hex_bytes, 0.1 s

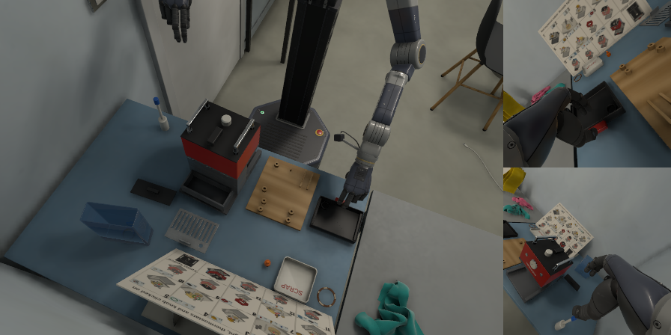R -170 647 797, -1 97 -26, -5 -26 -96, 70, tips 15 4 124, 24 89 125, 7 89 125, -10 40 66, -21 39 59. L 343 1005 443, -6 98 -16, 36 18 92, 33, tips 15 -23 125, 23 -71 125, 6 -71 125, -10 -40 66, -22 -39 59. Base. Camera 1068, 3 88 48, 100 -4 0

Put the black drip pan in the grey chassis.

80080080080080080043D8008008008008008008008008008008008008008008007F2818845800800800A9B800800800800800800800800800800800800800800800800800800
